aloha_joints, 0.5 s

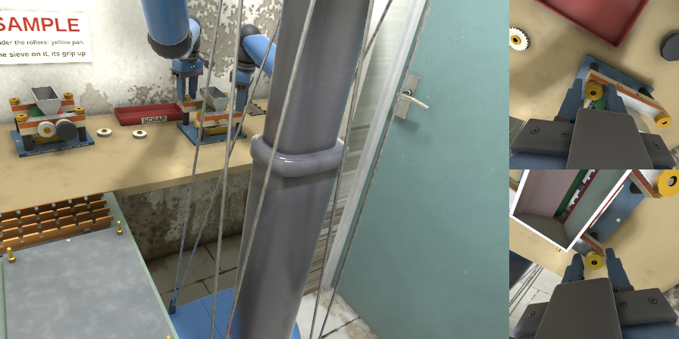R joints -2 -2 106 0 -104 -47, 425 -203 118, 0 0 -100, 76 -65 0, 37. L joints -30 32 58 0 -91 47, 549 -59 118, 0 0 -100, 29 -96 0, 37. Torso joints 797. Base. Camera -563 411 572, 70 -50 -51, -52 -85 12
[-0.532, 0.567, 1.014, -0.003, -1.583, 0.827, 0.40, -0.037, -0.027, 1.850, -0.001, -1.821, -0.827, 0.39, 0.797, 0.000, 0.000, 0.000]

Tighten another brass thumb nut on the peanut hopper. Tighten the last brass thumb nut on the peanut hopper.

[-0.531, 0.569, 1.012, 0.001, -1.586, 1.978, 0.40, -0.035, -0.024, 1.847, 0.002, -1.824, -1.976, 0.39, 0.797, 0.000, 0.000, 0.000]
